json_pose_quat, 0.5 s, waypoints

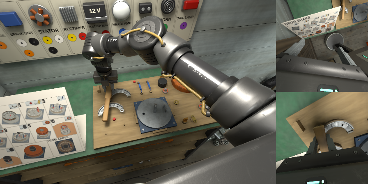R 624 -23 76, 0 0 -100, -28 -96 0, 29. L 372 342 496, 16 -15 -97, -55 -84 4, 110. Base. Head -18 50. Camera 123 -24 631, 61 -20 -77, -31 -95 0
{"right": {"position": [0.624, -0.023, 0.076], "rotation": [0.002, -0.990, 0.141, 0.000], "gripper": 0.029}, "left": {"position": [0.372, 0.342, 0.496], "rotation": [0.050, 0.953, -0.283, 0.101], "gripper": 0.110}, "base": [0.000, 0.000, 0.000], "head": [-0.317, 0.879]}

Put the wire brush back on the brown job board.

{"right": {"position": [0.636, -0.050, 0.093], "rotation": [-0.002, -0.946, 0.323, 0.003], "gripper": 0.000}}
